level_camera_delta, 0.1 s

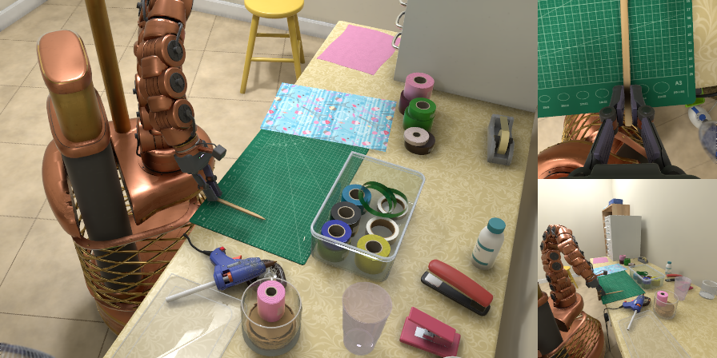R -135 1007 1005, 38 90 -22, -49 0 -87, 8. Camera 1770, 0 69 72, 100 0 0

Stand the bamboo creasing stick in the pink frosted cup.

R500498500500500500493
